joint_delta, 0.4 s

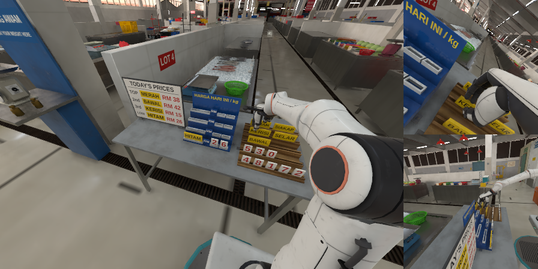R joints -8 13 98 -17 29 7, 736 98 134, 12 1 -99, 99 2 12, 19, tips 21 46 176, 34 87 178, 9 87 178, -14 57 93, -30 56 85. Torso joints 351. Base. Head 20 42. Camera 20 185 637, 70 26 -67, 34 -94 0

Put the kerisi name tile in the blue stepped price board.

R540553421542551406501t500500500i500500500m500500499r500500500l500500500 B500500500 E499500
